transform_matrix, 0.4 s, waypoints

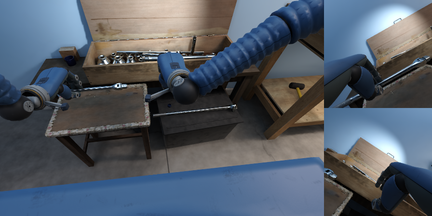R 685 -79 745, 53 2 -85, 85 2 53, 50, tips 26 37 198, 37 112 200, 7 113 200, -22 114 193. L 687 360 698, 46 -8 -88, -89 -2 -46, 10, tips 27 -55 198, 38 -91 200, 7 -91 199, -22 -92 193. Camera 96 -7 1238, 62 -7 -78, -10 -99 0
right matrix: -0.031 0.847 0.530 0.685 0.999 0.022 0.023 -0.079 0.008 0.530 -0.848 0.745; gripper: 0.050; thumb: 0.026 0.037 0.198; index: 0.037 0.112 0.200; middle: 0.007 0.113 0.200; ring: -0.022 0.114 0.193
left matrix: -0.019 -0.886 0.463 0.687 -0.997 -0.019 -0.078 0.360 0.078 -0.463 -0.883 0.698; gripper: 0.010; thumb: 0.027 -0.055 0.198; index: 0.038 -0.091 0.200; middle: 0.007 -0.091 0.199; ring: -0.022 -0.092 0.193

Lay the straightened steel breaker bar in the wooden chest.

right matrix: -0.009 0.840 0.543 0.686 1.000 0.009 0.002 -0.092 -0.003 0.543 -0.840 0.750
left matrix: -0.021 -0.875 0.483 0.688 -0.996 -0.023 -0.086 0.361 0.086 -0.483 -0.871 0.708; gripper: 0.000; thumb: 0.029 -0.089 0.185; index: 0.036 -0.069 0.191; middle: 0.007 -0.083 0.195; ring: -0.022 -0.089 0.192
